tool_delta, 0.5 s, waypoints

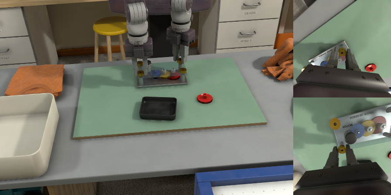R -52 653 1050, 0 100 0, 100 0 2, 25. L 99 653 1131, 0 100 0, 79 0 -61, 25. Base. Camera 1493, -3 59 80, 100 5 0

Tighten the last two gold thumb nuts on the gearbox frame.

R500500500501500637494 L500500500501500637495 B500500500
